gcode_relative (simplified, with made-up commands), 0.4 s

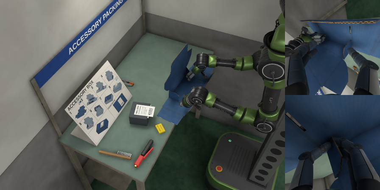R 529 -103 840, 45 14 -88, 31 90 31, 0, tips 0 -11 141, 12 6 144, -12 1 145. L 452 125 937, 29 -73 -61, 46 67 -58, 79, tips 0 49 146, 12 -48 147, -12 -47 147. Base. Camera 114 1199 2259, 34 -55 -76, -88 -47 -5

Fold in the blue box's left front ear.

T1 G91 G1 X1.3 Y-0.8 Z-1.9 A3.5 B6.1 C0.5 S0.0
T2 G91 G1 X-64.0 Y11.8 Z-26.3 A2.7 B14.1 C2.4 S79.6
